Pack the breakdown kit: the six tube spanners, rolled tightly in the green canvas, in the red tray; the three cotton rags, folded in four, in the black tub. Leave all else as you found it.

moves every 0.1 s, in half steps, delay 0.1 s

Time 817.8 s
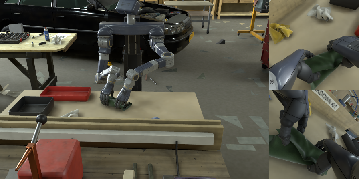C525 R452734676500600500454500411049t515514624i521578625m504578625r487572622l472574609e430720760 L475727664493586551552459575058t516479624i522402626m504409625r490460566l478461559e559660698

hold
L503498506497500503500i500502500
L505498507496500507500
L506500508495500512500i500502500
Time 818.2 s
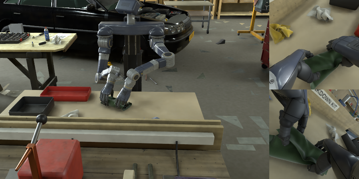C525 R452734676500600500454500411049t515514624i521578625m504578625r487572622l472574609e430720760 L475727665491586550553462576056t516478624i521406626m504409625r490460566l478461559e561661699

L506498511492502514500i500502500
L506498514491502516500
L505500513492502514500i500502499
L505500513492502514500
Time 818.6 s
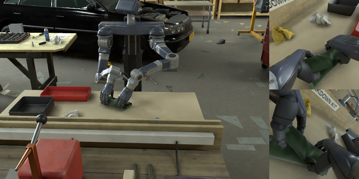C525 R452734677500600500454500411049t515514624i521578625m504578625r487572622l472574609e430720760 L476727666482588545557473577055t516478624i521408626m504409625r490460566l478461559e569664702

L505500513492504514500i500501500e526516513
L505500510492504514500e523516513
L505500510493504513500
L503500508495502509500
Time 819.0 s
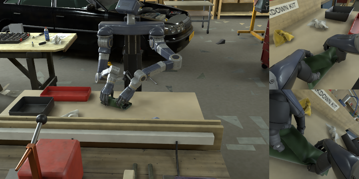C525 R452734676500600500454500411049t515514624i521578625m504578625r487572622l472574609e430720760 L476728668474588540562483577054t516478624i521409626m504409625r490460566l478461559e575668705

L502500504497500506500
L502500504
L500498503499500501500
hold
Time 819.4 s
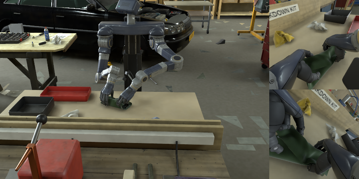C525 R452734676500600500454500411049t515514624i521578625m504578625r487572622l472574609e430720760 L477727669471588539562486577054t516478624i521409626m504409625r490460566l478461559e576669706

hold
hold
R499498501498500496500
R497498503494500492500
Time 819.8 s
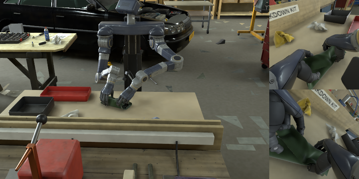C525 R452734676501600500454501411049t515514624i521578625m504578625r487572622l472574609e430720761 L477728669471588539562486577054t516478624i521409626m504409625r490460566l478461559e576669706

R497498503492500488500
R497498503492500485500
R497498503492500485500
R497496503491500483500
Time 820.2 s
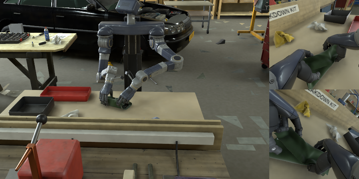C525 R452733676512599494454500411049t515514624i521578625m504578625r487572622l472574609e432722766 L477727669471588539562486577054t516478624i521409626m504409625r490460566l478461559e576669706

R499496501492500485500
R499496501492500488500
R497498503494500489500
R499498504495500493500
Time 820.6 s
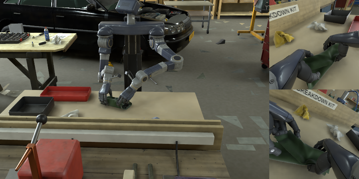C525 R452733676522597489454500411049t515514624i521578625m504578625r487572622l472574609e434723772 L477727669471588539562486577054t516478624i521409626m504409625r490460566l478461559e576669706

hold
hold
hold
L500498503497500500500
L502498504493500502500
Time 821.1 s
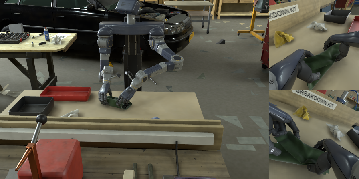C525 R452733676522597488454499411049t515514624i521578625m504578625r487572622l472574609e434723772 L476727669471588538562487577054t516478624i521409626m504409625r490460566l478461559e577669706

L502496504487498502500
L502496504485498502500
L503496503485498502500
L503496506485498502500e514492505
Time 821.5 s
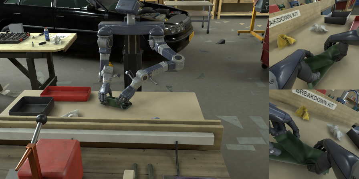C525 R452733676522597488454499411049t515514624i521578625m504578625r487572622l472574609e434723772 L477727669470591529562496579054t516478624i521409626m504409625r490460566l478461559e580668707

R500500500 L502496507483498504500
L503496506485498505500
L502496504485496505500
L502498504485496505500e512504508
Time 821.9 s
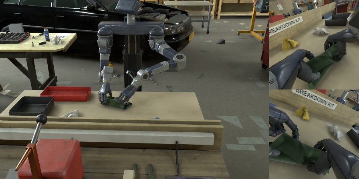C525 R452733676522597488454500411049t515514624i521578625m504578625r487572622l472574609e434723772 L477726669466593517560507580054t516478624i521409626m504409625r490460566l478461559e583668709

L502498507485498505500
L502496507485498505500
L502496507486498506500
L502496507486498506500
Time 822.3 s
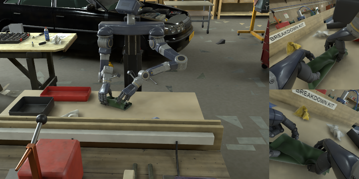C525 R452733676522597488454500411049t515514624i521578625m504578625r487572622l472574609e434723772 L477726669462592506558519579054t516478624i521409626m504409625r490460566l478461559e586673713

L503498506487496505500
L502498504487496505500
L500498503489498503500
L500498503
